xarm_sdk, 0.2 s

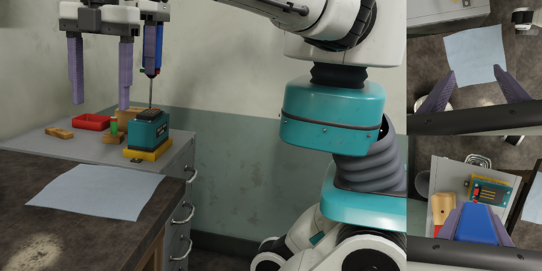R 489 10 207, 1 1 -100, -25 97 0, 42. L 423 302 181, 0 0 -100, -99 -17 0, 80. Base. Camera -1 836 329, 36 -89 -29, -92 -40 7
right.set_servo_cartesian([488.8, 9.6, 206.8, 179.8, 0.6, -165.8])
right.set_gripper_position(278)
left.set_servo_cartesian([422.8, 302.1, 180.8, -179.7, 0.0, -80.2])
left.set_gripper_position(531)
base.move(0.0, 0.0, 0.0)

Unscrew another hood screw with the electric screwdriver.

right.set_servo_cartesian([489.8, 9.4, 201.8, 179.9, 0.1, -165.7])
right.set_gripper_position(213)
left.set_servo_cartesian([424.1, 302.2, 179.9, -179.9, 0.0, -80.2])
